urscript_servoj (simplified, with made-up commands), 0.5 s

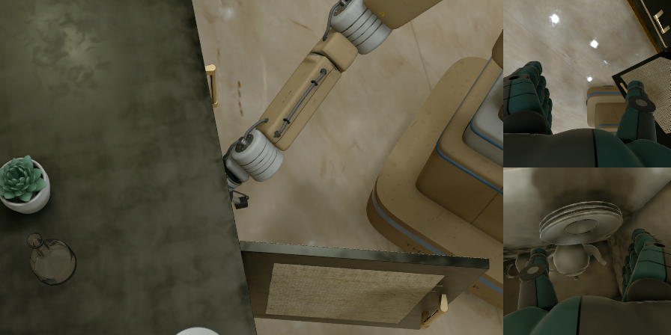R joints 16 27 77 -13 -44 -23, 655 -540 80, 67 -46 -58, 67 71 22, 156, tips 0 -96 181, 43 93 184, 14 93 184, -14 93 184, -43 93 184. L joints 58 17 67 19 -116 101, 675 242 249, 0 0 -100, 0 -100 0, 156, tips 0 97 180, 43 -93 183, 14 -93 183, -14 -93 183, -43 -93 183. Torso joints 303. Camera 960 -128 1653, -30 -19 -93, -56 83 1
right: servoj([0.2796, 0.4751, 1.3475, -0.2230, -0.7727, -0.3951])
right: rq_move(0)
right: set_thumb([0.000, -0.096, 0.181])
right: set_index([0.043, 0.093, 0.184])
right: set_middle([0.014, 0.093, 0.184])
right: set_ring([-0.014, 0.093, 0.184])
right: set_little([-0.043, 0.093, 0.184])
left: servoj([1.0082, 0.3035, 1.1611, 0.3325, -2.0160, 1.7553])
left: rq_move(0)
left: set_thumb([0.000, 0.097, 0.180])
left: set_index([0.043, -0.093, 0.183])
left: set_middle([0.014, -0.093, 0.183])
left: set_ring([-0.014, -0.093, 0.183])
left: set_little([-0.043, -0.093, 0.183])
set_torso([0.303])

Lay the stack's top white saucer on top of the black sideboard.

right: servoj([0.2907, 0.4787, 1.3273, -0.2183, -0.7619, -0.3971])
left: servoj([1.0092, 0.3033, 1.1595, 0.3325, -2.0159, 1.7549])
